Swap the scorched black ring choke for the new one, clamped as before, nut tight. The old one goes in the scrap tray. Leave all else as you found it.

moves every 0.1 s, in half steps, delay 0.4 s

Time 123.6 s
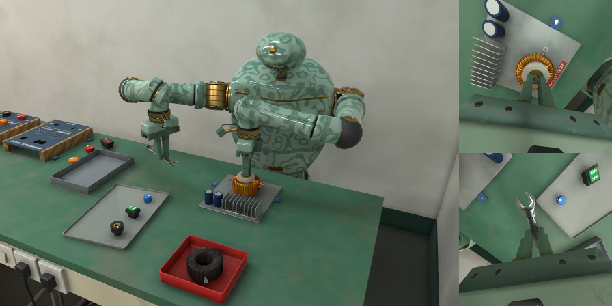C527 R448644526500600500424500435013e414606587 L516656521500600500525500597012e587612507

L502498505500608500500
L502498505500608500500
L504498506500606500500
L504498506498606499500
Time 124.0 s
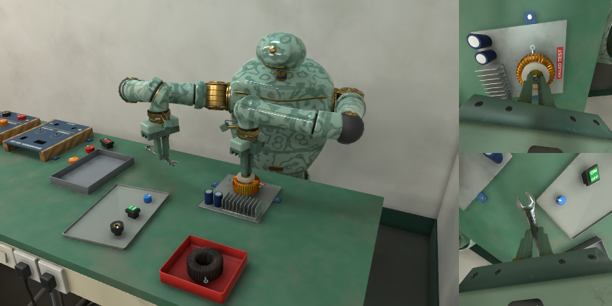C527 R448645526500600500424500435013e414606587 L516656521500600500577500563012e588608507

L504498506498608499500
L506498507500606500500e501488503
L506498507500606500500e504490502
L506498505500606500500e501486503
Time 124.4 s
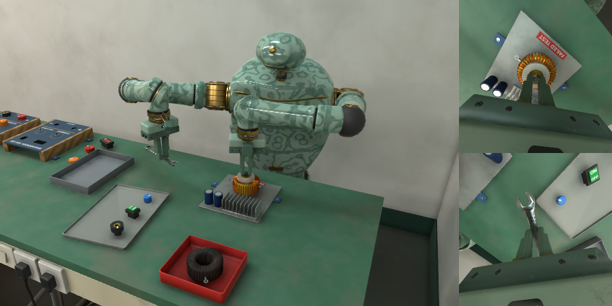C527 R448645526500600500424500435013e414606588 L516656521499600500597501478012e588601508

L506498505499606497500e500482504
L506498505499606497500e500484504
L507498503498606499500
L507498503498608499500
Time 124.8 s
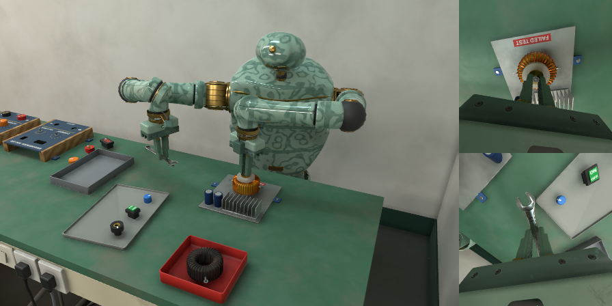C527 R448645526500600500424500435013e414606588 L515656521499600499560500420012e588599509

L507498503499606497500
L506498501499606497500
L506498501498606499500
L506498501498606499500
